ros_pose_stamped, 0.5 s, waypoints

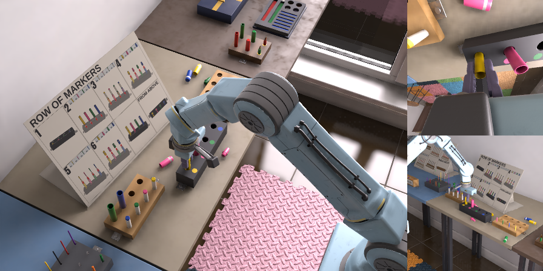R 610 -98 81, 1 1 -100, 1 -100 -1, 16. Base. Camera 220 579 1207, 27 -55 -79, -89 -45 0
pose: {position: {x: 0.6099, y: -0.0980, z: 0.0808}, orientation: {x: -1.000, y: -0.007, z: -0.005, w: 0.005}}
gripper: {position: 0.0156}
base: {forward: 0.0000, left: 0.0000, turn_left: 0.000}

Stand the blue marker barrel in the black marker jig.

pose: {position: {x: 0.6103, y: -0.0967, z: 0.0886}, orientation: {x: -1.000, y: -0.008, z: -0.003, w: 0.001}}
gripper: {position: 0.0306}
base: {forward: 0.0000, left: -0.0001, turn_left: 0.000}
